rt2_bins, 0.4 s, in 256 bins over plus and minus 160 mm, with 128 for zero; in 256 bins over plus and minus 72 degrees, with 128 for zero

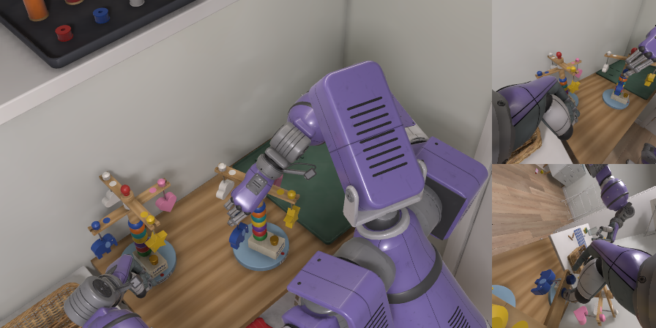R 399 62 262, 48 10 -87, -15 99 3, 29, tips 14 15 124, 16 75 125, 7 43 70, -10 40 64. L 422 323 267, -25 -43 -87, -87 50 0, 0, tips 21 -44 81, 18 -47 124, 6 -44 74, -10 -40 66. Base. Camera -219 680 1344, 47 -50 -72, -77 -63 -6

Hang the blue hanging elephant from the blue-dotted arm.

0 125 127 132 128 128 128 155 129 128 128 128 128 128 127 129 130 128 128 129 128 128 128 128 128 128 255 128 128 128 128 128 128 128 128 128 128 128 128 128 128 128
